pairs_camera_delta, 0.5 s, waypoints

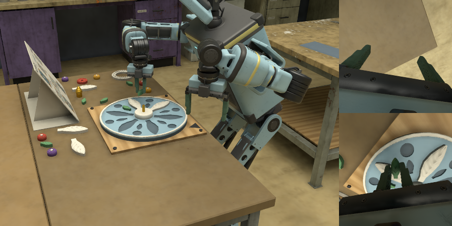R -132 -105 1833, -1 88 47, 99 9 -14, 21. L 119 2 1296, -1 89 45, 92 18 -34, 110. Base. Camera 835, 1 -89 -46

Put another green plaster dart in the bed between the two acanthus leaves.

R: position x=+32 y=+31 z=-26 rotation rx=-0.2 ry=-11.8 rz=-6.2 grip=-4 | L: position x=+0 y=+0 z=+0
